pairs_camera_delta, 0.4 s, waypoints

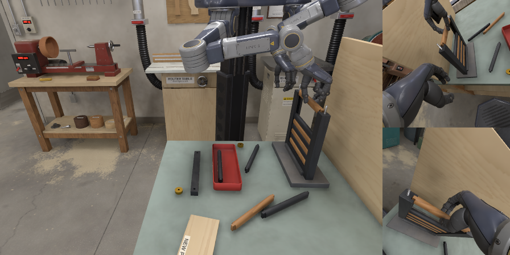R 420 -98 798, 3 87 49, 100 2 -8, 12, tips 15 31 124, 24 57 125, 7 58 125, -10 43 56, -22 41 51. L 409 -183 1027, 3 88 47, -44 -41 80, 33, tips 15 -23 124, 23 -71 125, 6 -70 125, -10 -41 66, -22 -39 59. Base. Camera 578, -3 -88 -47

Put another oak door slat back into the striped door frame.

R: position x=+1 y=+40 z=+21 grip=-12 thumb thumb_x=+2 thumb_y=+20 thumb_z=-7 index index_x=-2 index_y=-10 index_z=-4 middle middle_x=-1 middle_y=-9 middle_z=-4 ring ring_x=+0 ring_y=-1 ring_z=+0 little little_x=+0 little_y=+0 little_z=+0 | L: position x=+0 y=+0 z=+0 rotation rx=-0.1 ry=-0.1 rz=+0.2 grip=+1 thumb thumb_x=+0 thumb_y=+0 thumb_z=+0 index index_x=+1 index_y=+0 index_z=+0 middle middle_x=+0 middle_y=+0 middle_z=+0 ring ring_x=+0 ring_y=+0 ring_z=-1 little little_x=+0 little_y=+0 little_z=+0 | base forward=+0 left=+0 turn_left=+0.0
